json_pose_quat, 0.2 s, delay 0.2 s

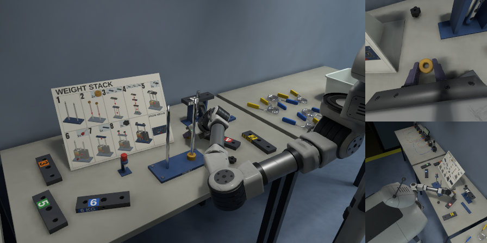R 781 -3 16, 70 -11 -71, -17 -98 -1, 32. Base. Camera 155 801 652, 56 -67 -49, -75 -66 4
{"arm": {"position": [0.781, -0.003, 0.016], "rotation": [0.028, 0.920, -0.082, 0.381], "gripper": 0.032}, "base": [0.000, 0.000, 0.000]}

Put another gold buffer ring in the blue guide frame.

{"arm": {"position": [0.779, 0.005, 0.079], "rotation": [-0.003, 0.919, -0.008, 0.393], "gripper": 0.000}}
